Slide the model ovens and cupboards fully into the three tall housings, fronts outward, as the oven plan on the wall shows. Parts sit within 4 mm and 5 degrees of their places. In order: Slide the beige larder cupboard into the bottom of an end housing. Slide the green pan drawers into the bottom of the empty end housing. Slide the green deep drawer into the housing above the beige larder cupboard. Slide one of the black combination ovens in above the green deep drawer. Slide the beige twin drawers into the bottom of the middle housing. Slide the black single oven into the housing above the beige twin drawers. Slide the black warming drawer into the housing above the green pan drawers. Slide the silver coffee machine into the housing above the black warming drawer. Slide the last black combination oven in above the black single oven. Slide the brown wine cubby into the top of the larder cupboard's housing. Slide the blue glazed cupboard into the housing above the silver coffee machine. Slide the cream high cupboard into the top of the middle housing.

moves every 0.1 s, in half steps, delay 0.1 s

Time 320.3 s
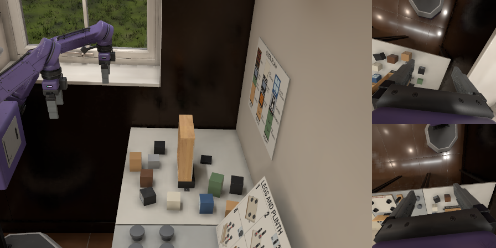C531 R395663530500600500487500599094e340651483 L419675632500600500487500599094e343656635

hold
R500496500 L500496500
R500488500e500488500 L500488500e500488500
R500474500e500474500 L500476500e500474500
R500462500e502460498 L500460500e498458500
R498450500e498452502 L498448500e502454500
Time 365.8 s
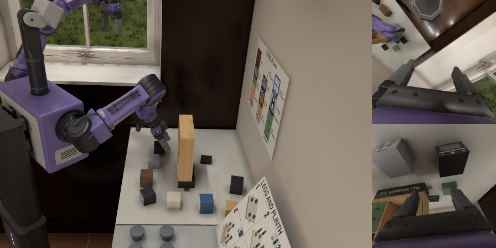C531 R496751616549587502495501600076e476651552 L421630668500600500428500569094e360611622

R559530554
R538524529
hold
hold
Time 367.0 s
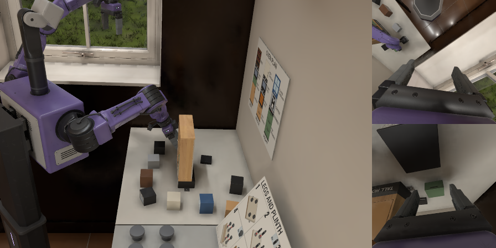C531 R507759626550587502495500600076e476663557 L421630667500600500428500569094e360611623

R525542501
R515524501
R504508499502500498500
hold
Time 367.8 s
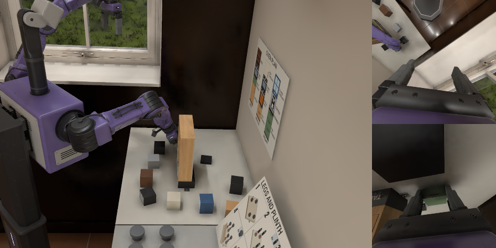C531 R511766626550587503495500600055e475667558 L422630668500600500428500569094e360611623

R500500500500500500490e505506495
R500500500500500500490
hold
hold
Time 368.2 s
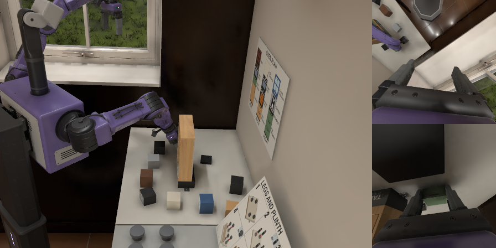C531 R511766626550587503495500600055e476668558 L422630667500600500428500569094e360611622

hold
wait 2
R493472495
R484442491
R468416480500498500500
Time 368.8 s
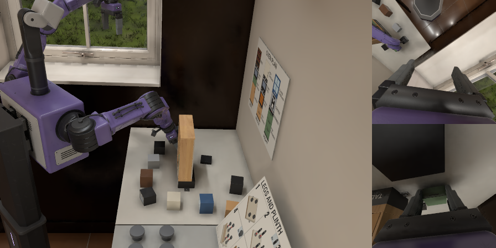C531 R510761626550586503495500600055e477664557 L422630668500600500428500569094e360611623

R449414469500496500500e508414466
R431418460500494500500e503414463
R423426458498494500500e495418464
R416436453498492500500e488422468
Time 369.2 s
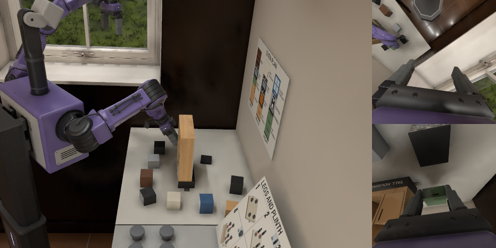C531 R499747619550586505491499600055e477648550 L422630667500600500428500569094e360611623

R415444449498492500500e487428466
R422452436498490500500e492434457
R438458420498490500500e496438446
R469466404500492500500e508448427
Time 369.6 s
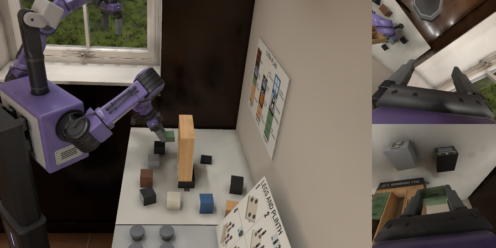C531 R485737609550586508485500599055e475635542 L421630668500600500428500569094e360611623

R501474400500494500500e518460413
R529484419498496500500e525478418
R540492445498496500500
R532496476
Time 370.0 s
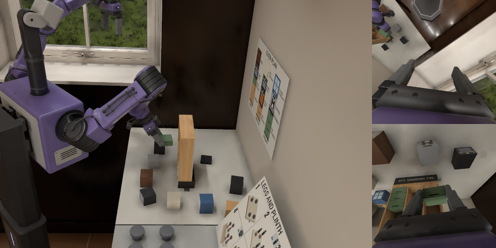C531 R488733593549586510481500598055e479630528 L422630667500600500428500569094e360611623

R515498491
hold
R500498500
hold
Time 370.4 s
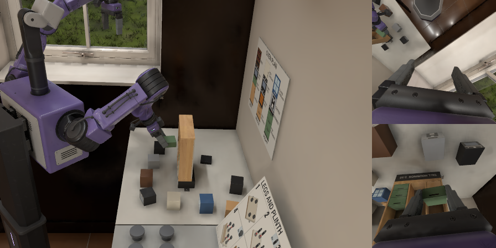C531 R490733592549586510481500598055e480630526 L421630668500600500428500569094e360611623

hold
hold
hold
R500500500
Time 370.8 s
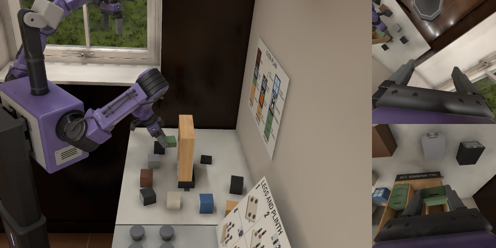C531 R490733592549586510481500598055e480630526 L422630667500600500428500569094e360611623

hold
hold
hold
R510498500
R518498501
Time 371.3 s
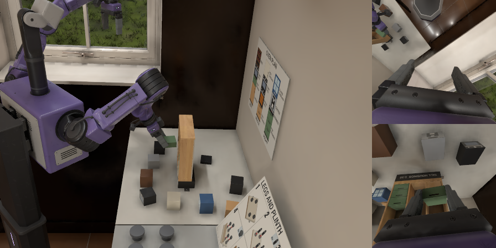C531 R490733592549586510481500598055e480630526 L422630667500600500428500569094e360611623

R522498498500504500500
R520498496500506500500
R516498499500510500500
R517500503500512500500
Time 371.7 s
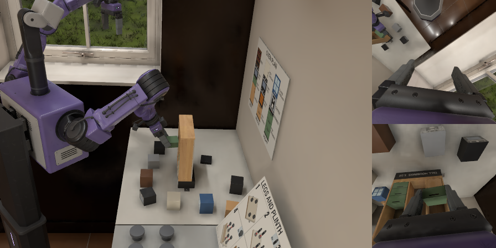C531 R494733592549587509483500598055e480631525 L422630668500600500428500569094e360611623

R523502506500518500500
R532504508500520500500
R534504506e506514511
R529504503
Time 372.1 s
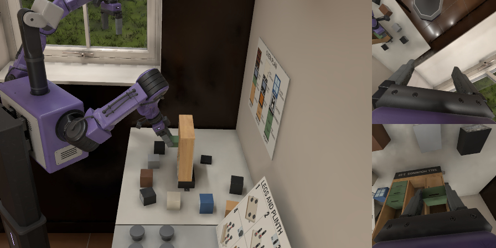C531 R498733594550587503493500600055e480632528 L421630668500600500428500569094e360611623

R518500501500502500500
hold
hold
hold
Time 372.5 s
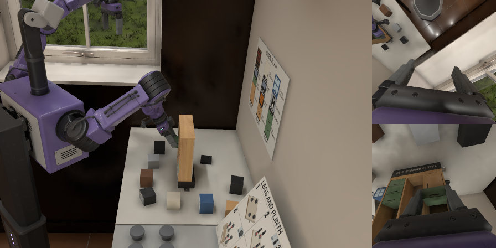C531 R502734594550587503495500600055e481633528 L422630668500600500428500569094e360611622

hold
hold
hold
R500500500500500500516
hold
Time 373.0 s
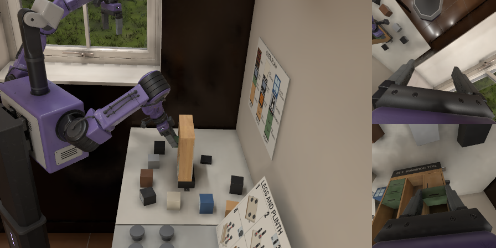C531 R501734594550587503495500600057e481633528 L422630668500600500428500569094e360611623

hold
hold
R487502498
R465504499
R457504498
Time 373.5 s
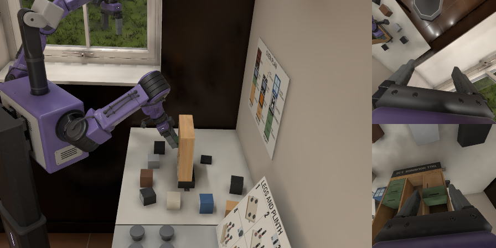C531 R500734594550587503495500600071e481633529 L422630668500600500428500569094e360611623

R467504500
hold
R496502501
hold
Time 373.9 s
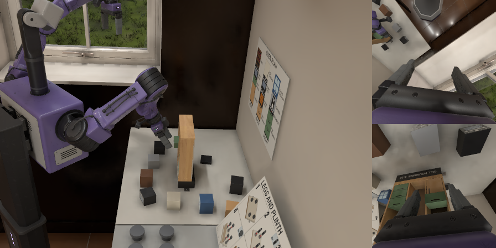C531 R495735594550587503495500600071e479632530 L421630668500600500428500569094e360611623

R500500498500500500460
R500500498500500500460
R500500500500500500466
hold
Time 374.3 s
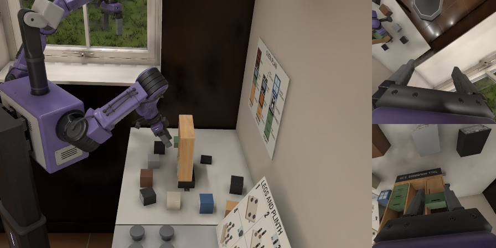C531 R495735594550587503495500600031e479632530 L422630668500600500428500569094e360611623

R506500501
R516500501
R529500501
R533500500e512512488
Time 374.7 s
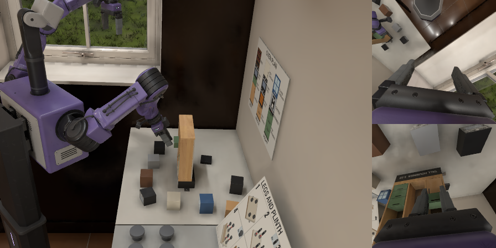C531 R497735594550587503495500600030e480632530 L422630668500600500428500569094e360611623

R531500500e512512488
R525500501e509510492
R516498501e505504495
hold
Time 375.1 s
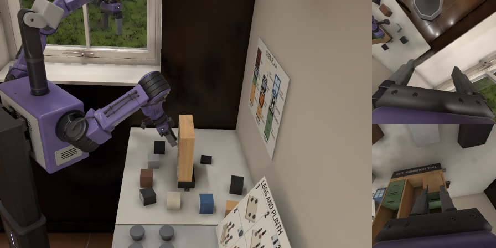C531 R502735594550587503495500600030e482634528 L422630667500600500428500569094e361611623

hold
hold
hold
R473504507
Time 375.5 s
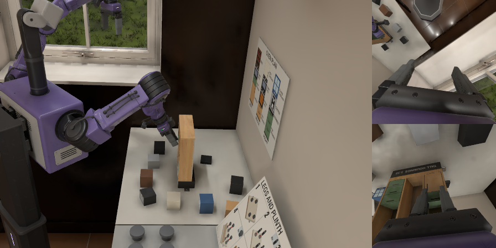C531 R502735594549587503495500600030e482634528 L421630668500600500428500569094e360611623

R442508517
R414516539e468498567
R406522561500500498540e463510584
R405528577500500500540e457524596
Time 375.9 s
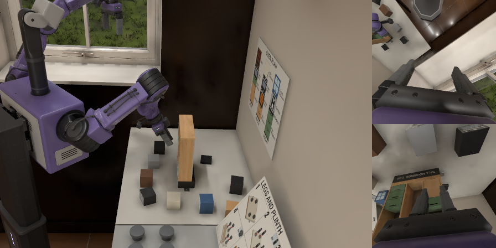C531 R492737598550587503495500600031e477633538 L422630667500600500428500569094e361611623

R410534583500500500532e451530597
R417540585e451540593
R426544581e452550587
R444550570e461554571
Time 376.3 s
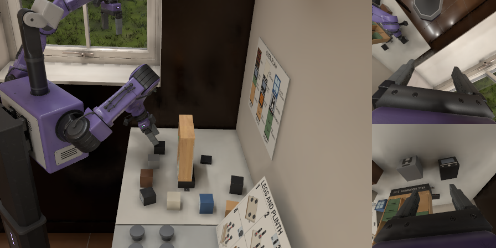C531 R476743614550586502495500600076e468640556 L422630668500600500428500569094e360611623

R467552553e473554552
R488538531
hold
hold
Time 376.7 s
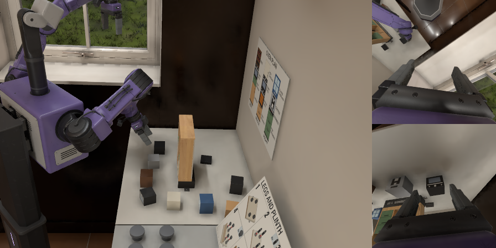C531 R470751623550587502495501600076e464648563 L421630668500600500428500569094e361611623

hold
hold
hold
hold
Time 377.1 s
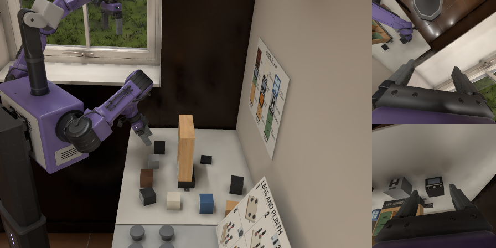C531 R470751623550587502495500600076e464648563 L422630667500600500428500569094e361611623

R510516500
R518532501
R526546499
R529548501
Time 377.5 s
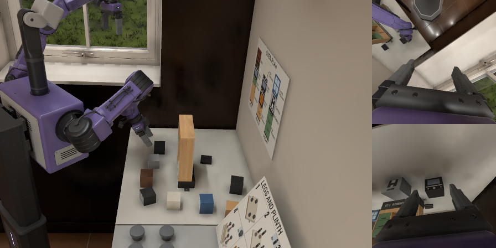C531 R472755623550587502495500600076e465651564 L421630667500600500428500569094e360611623

R527544501e511536504
R521536502
R512522500
hold
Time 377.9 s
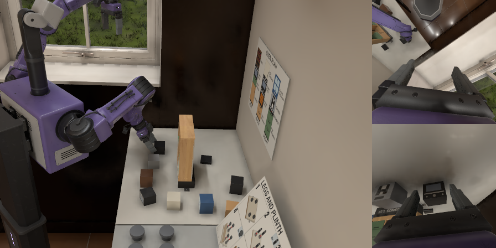C531 R476762623550587502495500600076e466656564 L422630668500600500428500569094e361612623

hold
R500500500500502500460
R500500500500502500460
R500500500500500500460
